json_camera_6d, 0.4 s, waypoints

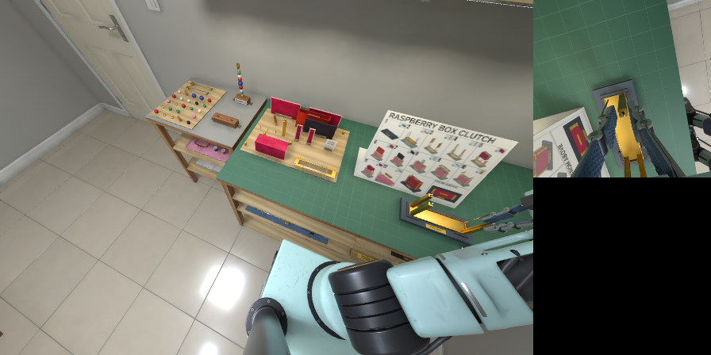R 759 156 596, 1 52 85, -41 78 -48, 22. Base. Camera 720, 0 -52 -85
{"arm": {"position": [0.759, 0.156, 0.596], "rotation": [0.913, 0.345, -0.219, -0.409, 0.778, -0.477], "gripper": 0.022}, "base": [0.000, 0.000, 0.000]}

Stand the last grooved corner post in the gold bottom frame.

{"arm": {"position": [0.751, 0.134, 0.573], "rotation": [0.921, 0.328, -0.209, -0.389, 0.785, -0.482], "gripper": 0.022}, "base": [0.000, 0.000, 0.000]}
